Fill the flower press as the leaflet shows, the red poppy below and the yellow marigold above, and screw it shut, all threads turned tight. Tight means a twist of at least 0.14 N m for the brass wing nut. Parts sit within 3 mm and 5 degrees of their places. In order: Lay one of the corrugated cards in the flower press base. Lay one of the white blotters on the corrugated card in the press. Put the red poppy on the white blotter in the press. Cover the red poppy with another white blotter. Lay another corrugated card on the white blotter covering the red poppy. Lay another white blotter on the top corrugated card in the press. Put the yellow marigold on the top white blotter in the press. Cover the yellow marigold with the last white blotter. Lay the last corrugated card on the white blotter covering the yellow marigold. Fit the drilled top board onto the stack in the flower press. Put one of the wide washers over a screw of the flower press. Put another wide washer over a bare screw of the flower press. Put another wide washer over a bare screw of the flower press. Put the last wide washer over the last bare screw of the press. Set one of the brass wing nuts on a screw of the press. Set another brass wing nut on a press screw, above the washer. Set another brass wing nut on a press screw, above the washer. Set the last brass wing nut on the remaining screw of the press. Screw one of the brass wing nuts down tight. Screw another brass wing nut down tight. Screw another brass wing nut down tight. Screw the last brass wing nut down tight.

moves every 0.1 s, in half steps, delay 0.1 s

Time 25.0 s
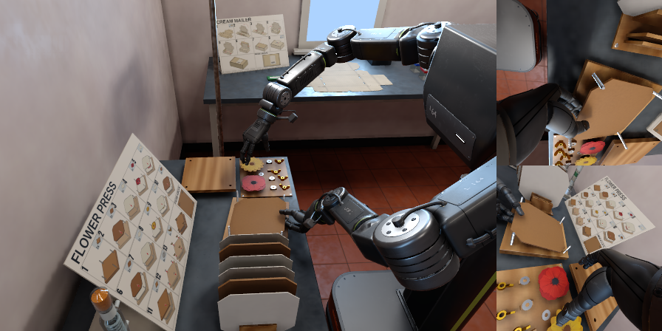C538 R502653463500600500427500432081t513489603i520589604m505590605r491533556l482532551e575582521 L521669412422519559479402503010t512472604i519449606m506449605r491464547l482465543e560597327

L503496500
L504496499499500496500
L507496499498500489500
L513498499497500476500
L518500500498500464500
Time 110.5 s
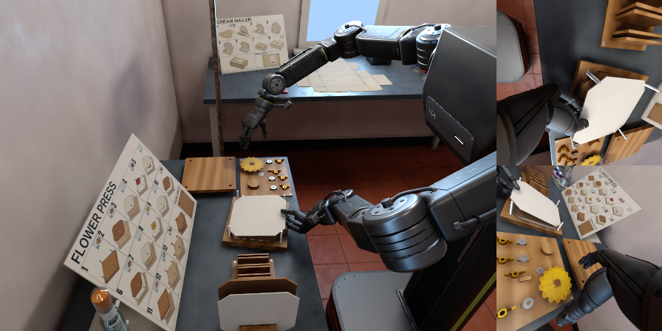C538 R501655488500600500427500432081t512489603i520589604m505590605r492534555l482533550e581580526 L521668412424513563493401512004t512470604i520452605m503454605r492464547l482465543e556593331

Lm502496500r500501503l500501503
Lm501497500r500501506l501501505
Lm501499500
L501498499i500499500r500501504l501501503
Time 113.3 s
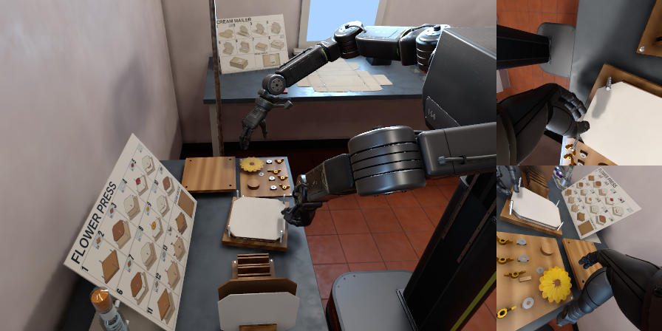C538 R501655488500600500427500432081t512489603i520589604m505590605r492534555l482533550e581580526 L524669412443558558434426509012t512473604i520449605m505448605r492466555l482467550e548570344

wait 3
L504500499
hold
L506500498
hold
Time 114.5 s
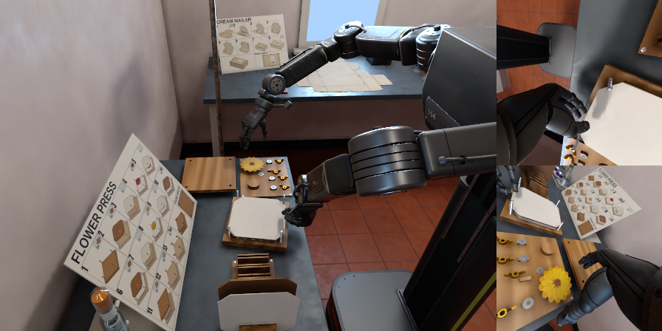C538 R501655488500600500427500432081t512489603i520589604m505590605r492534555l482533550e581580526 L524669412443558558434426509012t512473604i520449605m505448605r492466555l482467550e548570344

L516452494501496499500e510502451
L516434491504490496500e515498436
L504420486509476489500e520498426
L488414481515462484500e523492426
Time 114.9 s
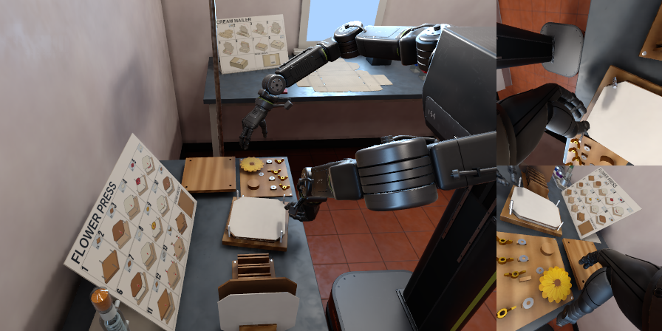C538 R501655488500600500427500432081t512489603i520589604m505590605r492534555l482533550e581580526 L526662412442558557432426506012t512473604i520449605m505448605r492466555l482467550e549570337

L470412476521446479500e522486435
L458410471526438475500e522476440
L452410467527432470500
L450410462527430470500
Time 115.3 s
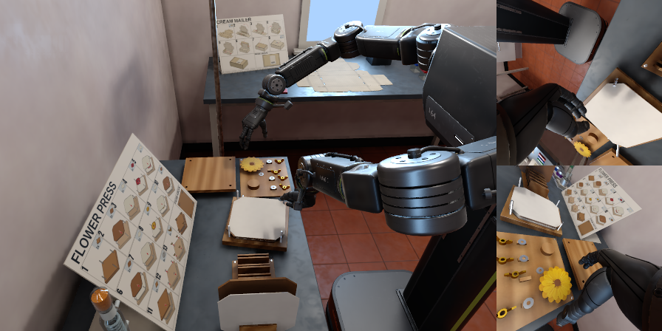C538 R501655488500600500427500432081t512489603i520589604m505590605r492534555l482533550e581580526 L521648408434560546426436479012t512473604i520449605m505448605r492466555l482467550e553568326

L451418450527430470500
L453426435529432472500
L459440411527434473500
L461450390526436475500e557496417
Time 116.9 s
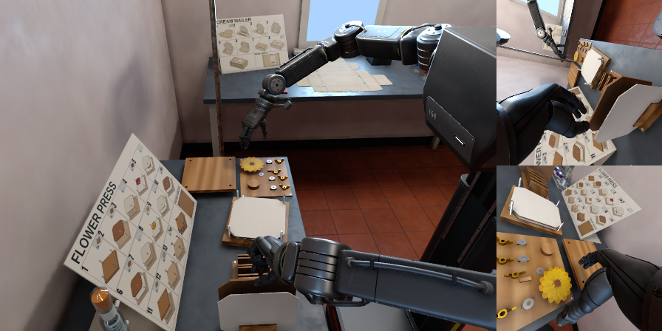C538 R501655488500600500427500432081t512489603i520589604m505590605r492534555l482533550e581580526 L501630336449586499502499400012t512473604i520449605m505448605r492466555l482467550e587567288

hold
hold
hold
hold
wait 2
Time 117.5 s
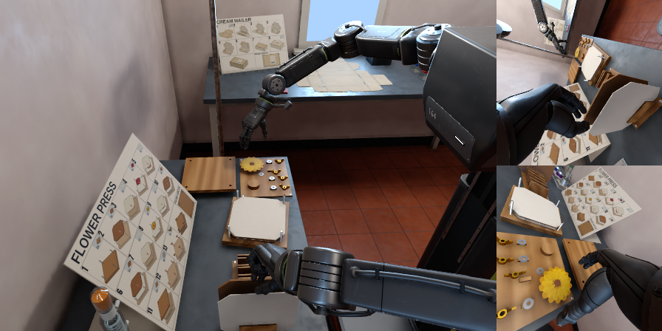C538 R501655488500600500427500432081t512489603i520589604m505590605r492534555l482533550e581580526 L501630333450587497506500400012t512473604i520449605m505448605r492466555l482467550e588568287

hold
L500498503
hold
hold
L501498501
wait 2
R500512494
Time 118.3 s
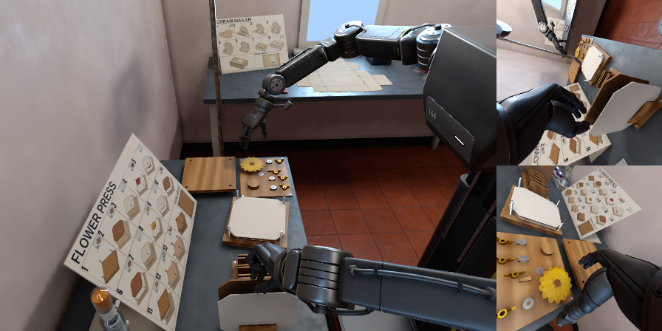C538 R501655488500600500427500432081t512489603i520589604m505590605r492534555l482533550e581580526 L501630334450587497506500400012t512473604i520449605m505448605r492466555l482467550e588568287

R496530490
R493556483
R490574477
R490580477
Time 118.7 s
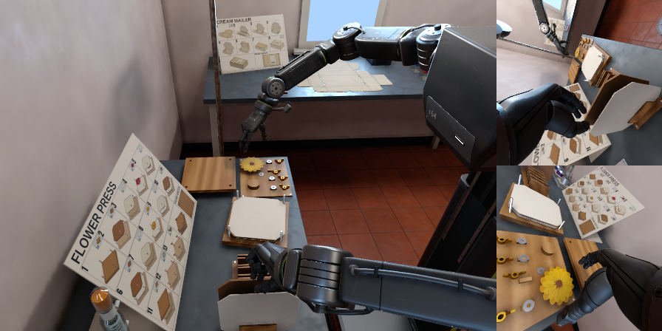C538 R500659486500600500427500432081t512489603i520589604m505590605r492534555l482533550e579582525 L501630334450587497506500400012t512473604i520449605m505448605r492466555l482467550e588568287

R493578480
R497568487
R502556493
R500538497
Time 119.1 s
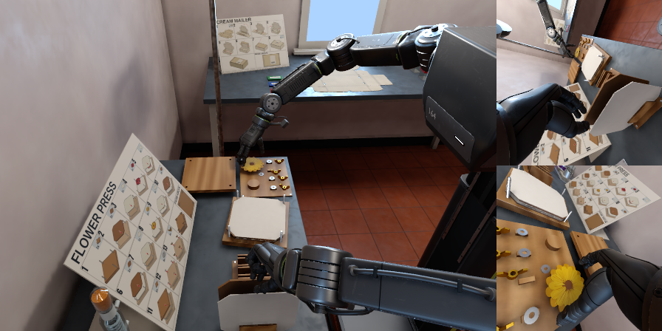C538 R499671483501600500427500432081t512489603i520589604m505590605r492534555l482533550e575589520 L501630334450587497506500400012t512473604i520449605m505448605r492466555l482467550e588568287

R501524499
hold
hold
hold
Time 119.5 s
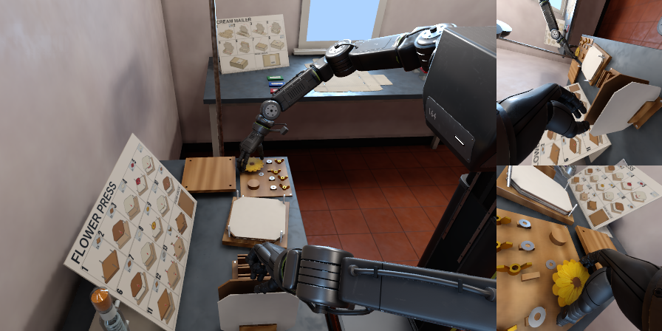C538 R499676483500600500427500432081t512489603i520589604m505590605r492534555l482533550e575593518 L501630334450587497506500400012t512473604i520449605m505448605r492466555l482467550e588568287

Rt500509502i499493502m500496501
Rt500511502i499490502m500494501
Rm500495500
Rt500502501i500498501m500496500
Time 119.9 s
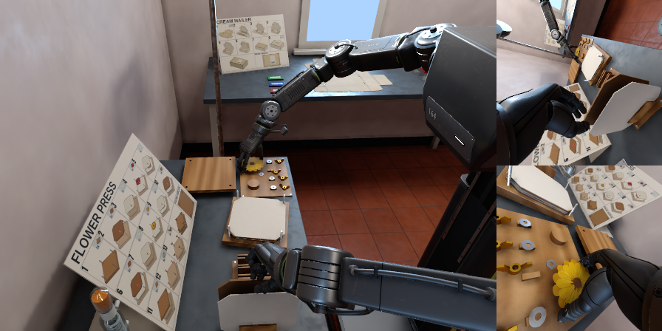C538 R499677483500600500427500432080t512493604i520586605m505586606r492534555l482533550e575593517 L501630334450587497506500400012t512473604i520449605m505448605r492466555l482467550e588568287

Rm500496500
Rm500495500
Rt501505501i500496501m500501500
Rr500500499l500500499
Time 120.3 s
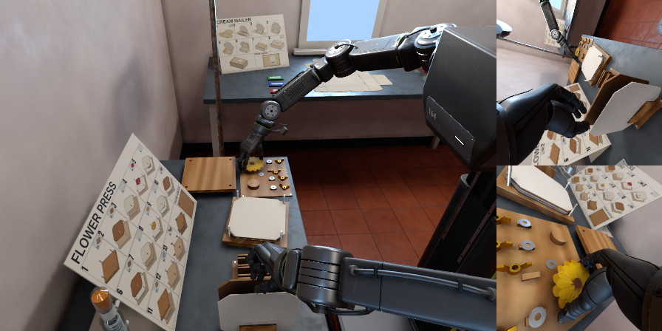C538 R499677483500600500427500432080t512492604i520586605m505582605r492534555l482533550e575593517 L501630334450587497506500400012t512473604i520449605m505448605r492466555l482467550e588568287

Rt500506501
Rm500499500
hold
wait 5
R501494501
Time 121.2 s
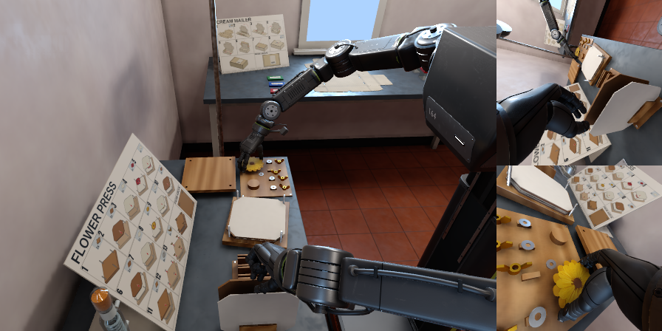C538 R499677483500600500427500432079t512493604i520586605m505584605r492534554l482533549e575593518 L501630334450587497506500400012t512473604i520449605m505448605r492466555l482467550e588568287

R501486501
R501472501
R503458500
R503442497
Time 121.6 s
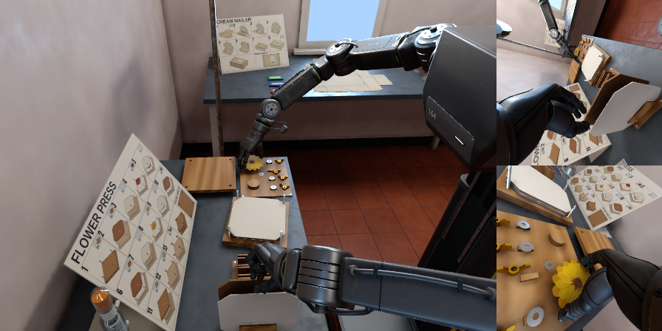C538 R498674483500600500427500432079t512493604i520586605m505584605r492534554l482533549e575592518 L501630334450587497506500400012t512473604i520449605m505448605r492466555l482467550e588568287

R503432495
R503432482
R505436466500502500500e495462510
R506450444500504500500
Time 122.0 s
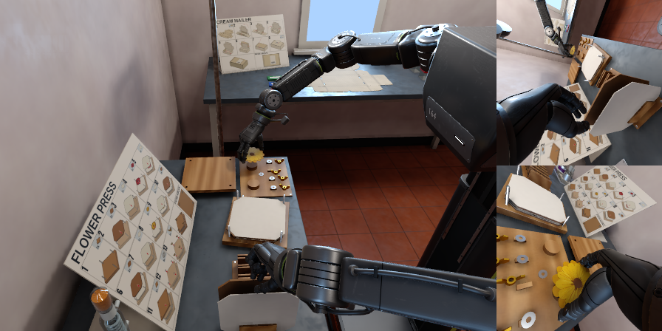C538 R499664482500600500427500432079t512493604i520586605m505584605r492534554l482533549e576587521 L501630334450587497506500400012t512473604i520449605m505448605r492466555l482467550e588568287

R508464421500506500500
R509478401500508500500
R510486387500508500500
R510492379499510501500
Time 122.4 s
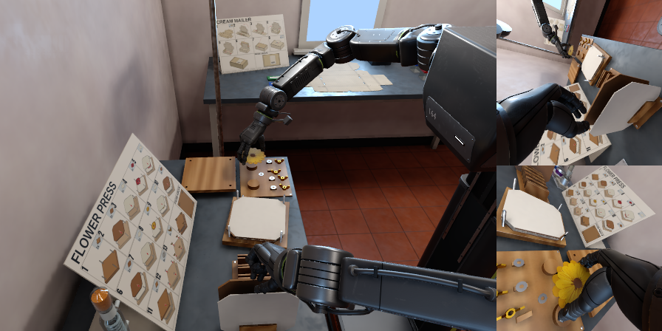C538 R499659470500600501424501435079t512493604i520586605m505584605r492534554l482533549e574582521 L501630334450587497506500400012t512473604i520449605m505448605r492466555l482467550e588568287

R510494376499510501500
R509494374497510500500
R510494376499510501500e454526445
R510496376499510501500e453530438
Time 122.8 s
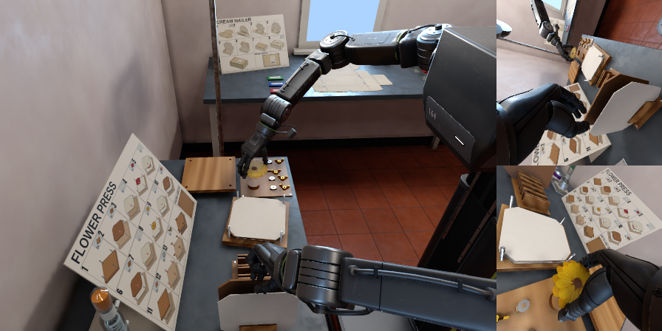C538 R501658450500600500421500439079t512493604i520586605m505584605r492534554l482533549e568585515 L501630334450587497506500400012t512473604i520449605m505448605r492466555l482467550e588568287

R512496375499510501500e453530432
R510496376499510501500
R510498382499510501500
R508502394499508501500
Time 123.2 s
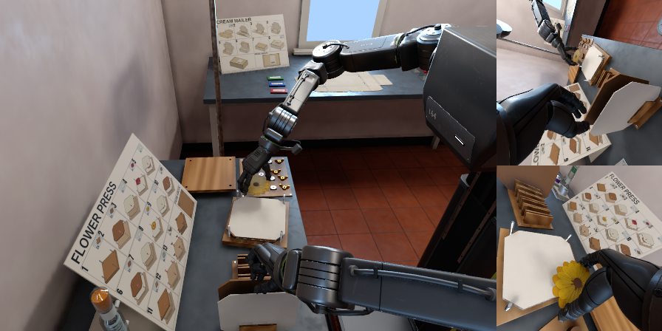C538 R502658430500600500418500443079t512493604i520586605m505584605r492534554l482533549e561589505 L501630334450587497506500400012t512473604i520449605m505448605r492466555l482467550e588567287

R508510413500506500500
R507518435500504500500
R506524455
R506526476
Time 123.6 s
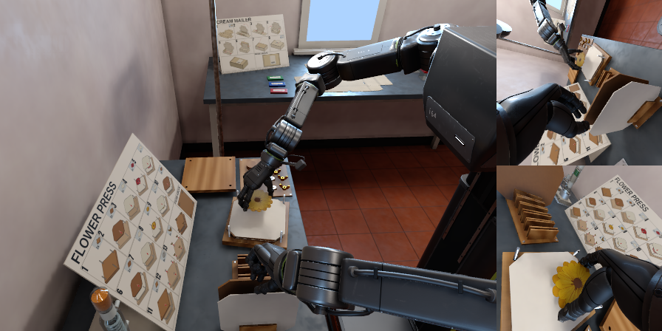C538 R503660417500600500416500446079t512493604i520586605m505584605r492534554l482533549e556594495 L501630333450587497506500400012t512473604i520449605m505448605r492466555l482467550e588567287

R504524489
R503516497500502500500
hold
hold
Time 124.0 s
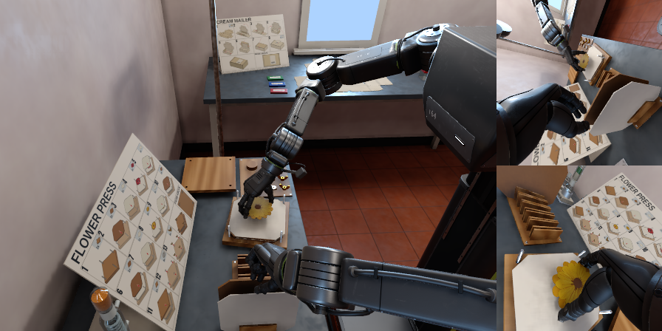C538 R503663414500600500416500446079t512493604i520586605m505584605r492534554l482533549e556597492 L501630334450587497506500400012t512473604i520449605m505448605r492466555l482467550e588567287

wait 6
R501498504
hold
hold
hold
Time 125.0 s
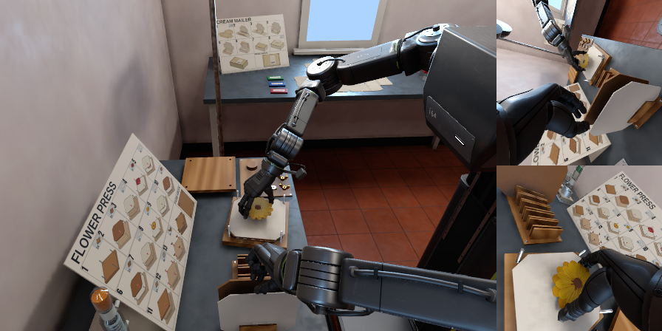C538 R503664415500600500415500447079t512493604i520586605m505584605r492534554l482533549e556597492 L501630334450587497506500400012t512473604i520449605m505448605r492466555l482467550e588567287

hold
R503506503
R501512504
R501522504
R501528504t500503501i499497501r500500499e501510492
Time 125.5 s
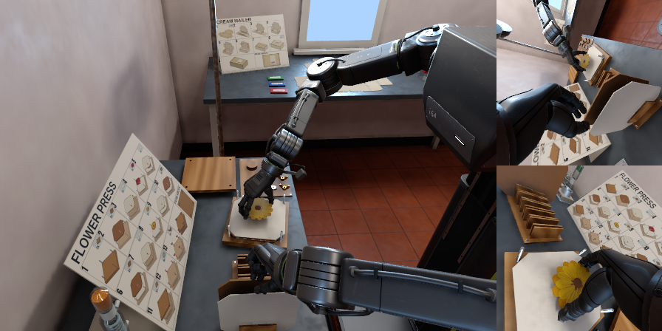C538 R503665415500600500415500447079t512493604i520586605m505584605r492534554l482533549e556598492 L501630334450587497506500400012t512473604i520449605m505448605r492466555l482467550e588567287

R501528504t500501500i500499500m501500500e501508492
R503524503t500499500i500501500m500501500r500500501e499506493
Rt500499500m500502500r500500501
R501506501499500501500t500498500i500502500m500503500
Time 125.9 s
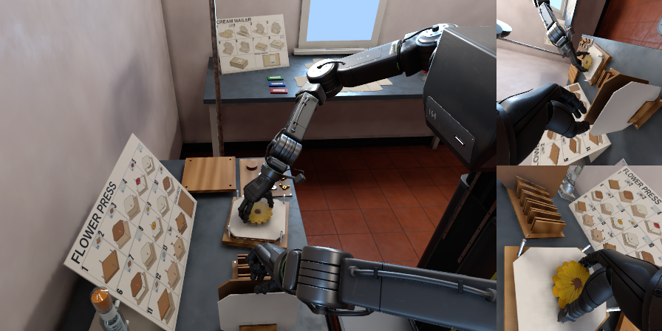C538 R503669415500600500415500447081t512492604i520587605m506584605r492534554l482533549e556599491 L501630334450587497506500400012t512473604i520449605m505448605r492466555l482467550e588567287

R495498497497500505500t500498500i500502500m500503500
R489494494494500508500t500497499i500503499m500504500
R485494489492500512500i500501500l500500501
R485494489492500512500t501499500
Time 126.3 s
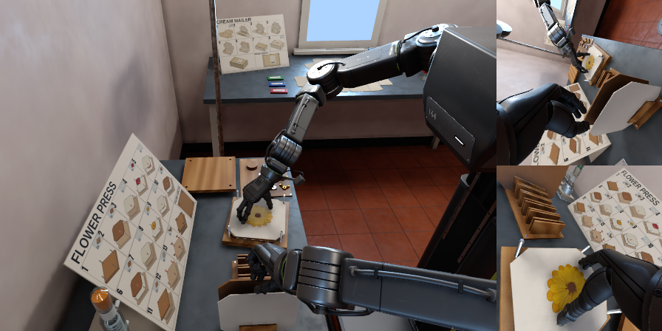C538 R501669414498600498415497447081t512489603i520589604m506588606r492534555l482533549e556600490 L501630334450587497506500400012t512473604i520449605m505448605r492466555l482467550e588568287

R489496491r500500501
R495496497497500505500
R500490500t500501500i499499500
R505478503501500499500l501500500
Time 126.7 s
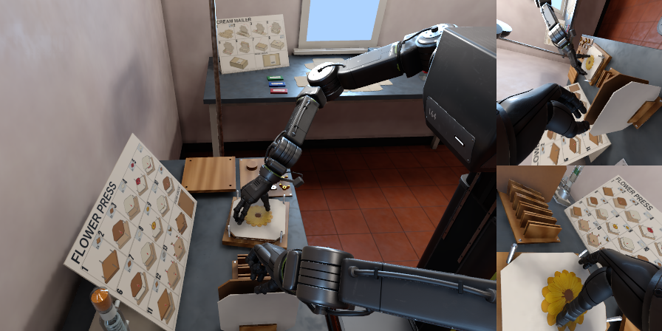C538 R499669413493600496416492447081t513489603i520590604m506589606r492534555l482533550e557601490 L501630333450587497506500400012t512473604i520449605m505448605r492466555l482467550e588568287

R511454506503500495500
R518436508506500489500
R519434510506500489500
R516446510508500491500
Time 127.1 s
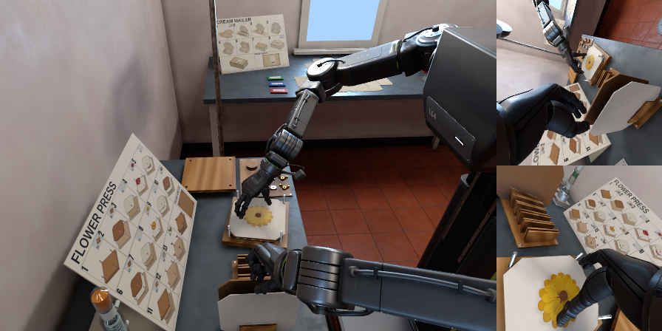C538 R501662414496600497415495447081t513489603i520589604m506589606r492534556l482533550e556598492 L501630334450587497506500400012t512473604i520449605m505448605r492466555l482467550e588568287

R512466508
R507480505
hold
hold
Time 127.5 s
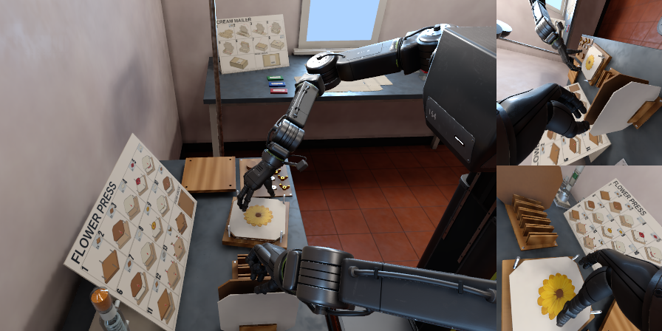C538 R503657415499600500415500447081t513489603i520589604m506589605r492534556l482533550e555594493 L501630334450587497506500400012t512473604i520449605m505448605r492466555l482467550e588568287

hold
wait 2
R496508501499506501500
R489518499497514503500
R476532497495526507500
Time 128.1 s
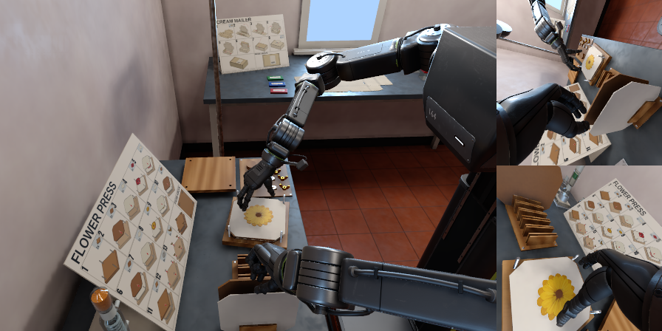C538 R503656415499600500415500447081t513489603i520589604m506589605r492534556l482533550e555594493 L501630334450587497506500400012t512473604i520449605m505448605r492466555l482467550e588568287

R466542495494534511500
R465546494495534512500e502540460
R469546495495530510500
R480540496497522508500
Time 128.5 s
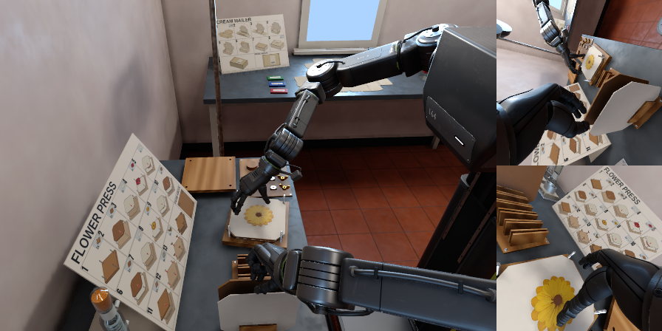C538 R498662414495600498408495461081t513489603i520589604m506589605r492534556l482533550e555600489 L501630334450587497506500400012t512473604i520449605m505448605r492466555l482467550e588568287

R492532499
R499524501
R500514500
R500508497
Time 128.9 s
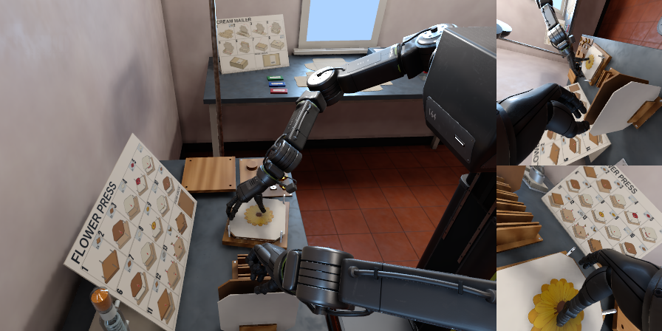C538 R495668413492600497405492470081t513489603i520589604m506589605r492534556l482533550e556604485 L501630333450587497506500400012t512473604i520449605m505448605r492466555l482467550e588568287

R500502494
R500498497
R501492499
R508478503500492497500
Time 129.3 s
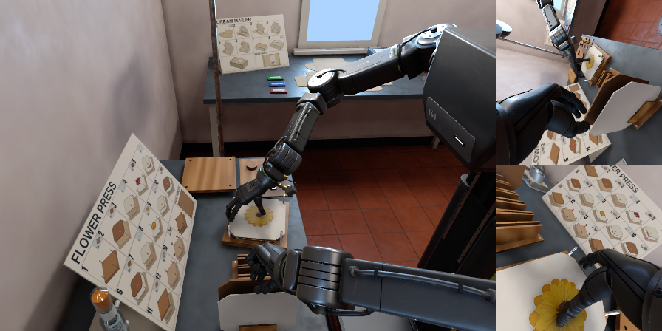C538 R495669412492600497405491470081t512489603i520589604m506589605r492534556l482533550e556604484 L501630333450587497506500400012t512473604i520449605m505448605r492466555l482467550e588568287

R519464507502482496500
R532448512503472492500
R540440512505464490500
R540444512505466488500
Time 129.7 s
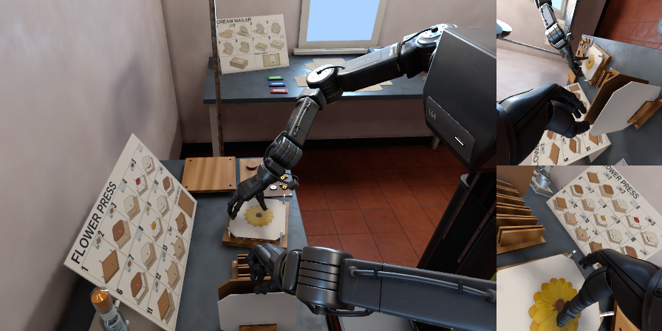C538 R497665413494600498407493463081t512489603i520589604m506589605r492534556l482533550e556601487 L501630333450587497506500400012t512473604i520449605m505448605r492466555l482467550e588568287

R533454511505470490500
R522470507
R512482505502488496500
hold
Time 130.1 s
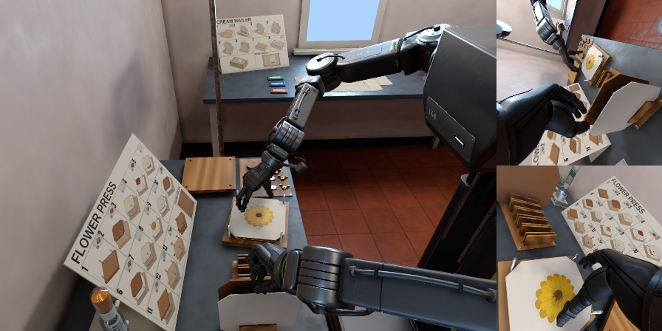C538 R502657414499600500415499448081t512489603i520589604m506589605r492534556l482533550e555595493 L501630334450587497506500400012t512473604i520449605m505448605r492466555l482467550e588568287

hold
R504498502500500500500
hold
hold
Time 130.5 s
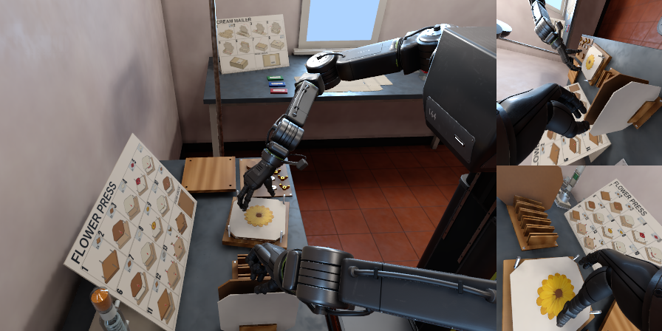C538 R503656415500600500416500446081t512489603i520589604m506589605r492534556l482533550e555594494 L501630334450587497506500400012t512473604i520449605m505448605r492466555l482467550e588568287

R501500501
hold
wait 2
R494506500499506501500e498502491
R487516498497514505500e498512486
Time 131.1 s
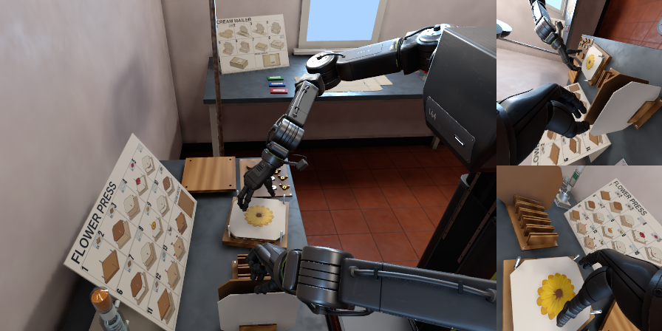C538 R503657415500600500416500446081t512489603i520589604m506589605r492534556l482533550e555594493 L501630334450587497506500400012t512473604i520449605m505448605r492466555l482467550e588568287

R476532497497526508500
R468544494494534511500
R466548492494536511500
R471546494495532510500
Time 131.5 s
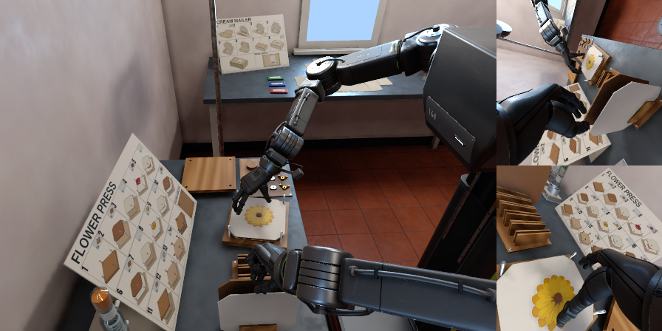C538 R499662414496600498409496458081t512489603i520589604m506589605r492534556l482533550e555597490 L501630334450587497506500400012t512473604i520449605m505448605r492466555l482467550e588568287

R482540497497522508500
R492534499
R499524501500506503500
R500514500
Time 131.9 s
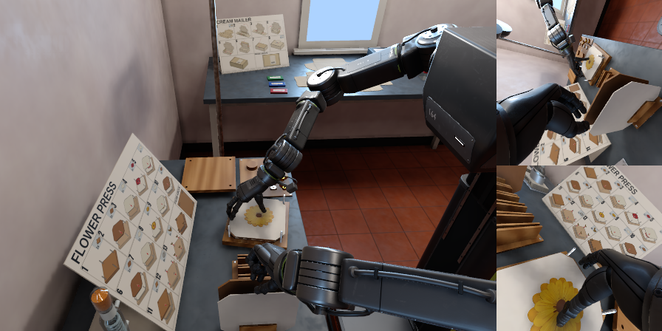C538 R495668413492600497405492469081t512489603i520589604m506589605r492534556l482533550e556603486 L501630333450587497506500400012t512473604i520449605m505448605r492466555l482467550e588568287

R499508499
R497504497
R497498497
R499492499
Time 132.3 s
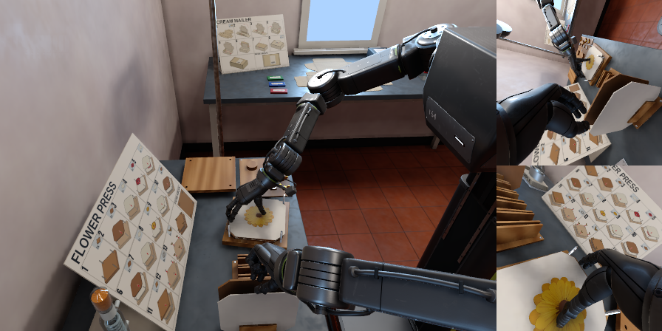C538 R495669412492600497405492470081t512488602i520589604m506589605r492534556l482533550e556605484 L501630333450587497506500400012t512473604i520449605m505448605r492466555l482467550e588568287

R507480502501492499500t501502501
R518464505502484496500
R532448512503472492500e491452538
R542438514504464489500
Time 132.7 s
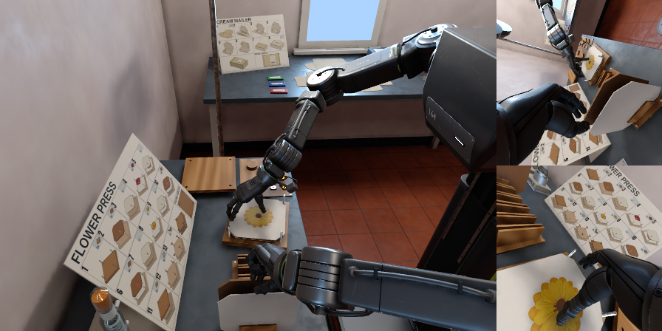C538 R496666413493600498406493465081t513490603i520589604m506589605r492534556l482533550e556603485 L501630333450587497506500400012t512473604i520449605m505448605r492466555l482467550e588568287

R542442514504464489500t500499500
R535452512505470490500
R524468509502480493500
hold
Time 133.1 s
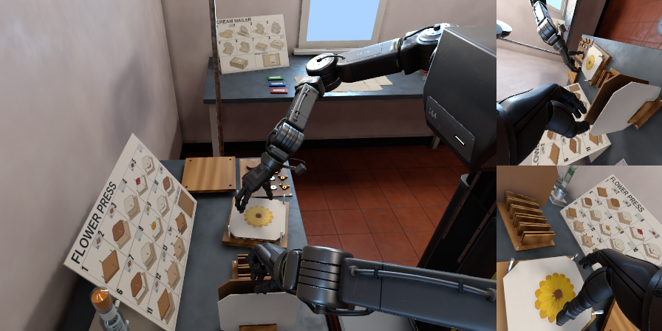C538 R502658414499600500414499449081t513490603i520589604m506589605r492534556l482533550e555595492 L501630334450587497506500400012t512473604i520449605m505448605r492466555l482467550e588567287

hold
R504496502
hold
hold
hold
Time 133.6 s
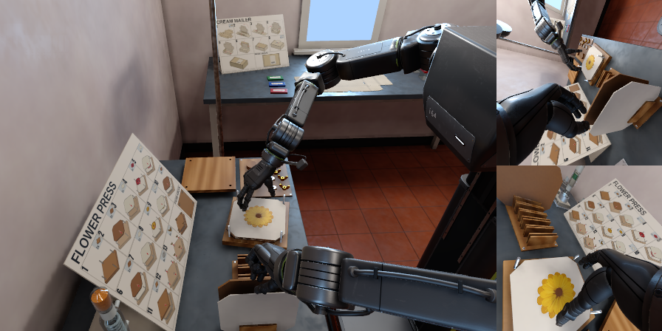C538 R503656415500600499416500447081t513489603i520589604m506589605r492534556l482533550e555593494 L501630334450587497506500400012t512473604i520449605m505448605r492466555l482467550e588567287

hold
L504512502
L505526503
L505546503
L505556503t500497500i500502500m500502500
L505552503t500495500i500504500m500505500
